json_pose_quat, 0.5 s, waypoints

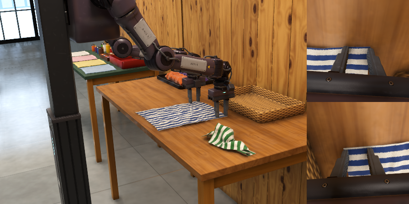R 565 -122 14, 0 0 -100, -100 0 0, 34. L 563 126 14, 0 0 -100, 100 0 0, 34. Base. Camera -297 -1459 588, 35 88 -30, 92 -39 -6
{"right": {"position": [0.565, -0.122, 0.014], "rotation": [0.002, 0.708, -0.706, -0.001], "gripper": 0.034}, "left": {"position": [0.563, 0.126, 0.014], "rotation": [0.001, -0.707, -0.707, -0.001], "gripper": 0.034}, "base": [0.000, 0.000, 0.000]}

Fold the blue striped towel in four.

{"right": {"position": [0.555, -0.122, 0.012], "gripper": 0.022}, "left": {"position": [0.554, 0.127, 0.012], "gripper": 0.022}}
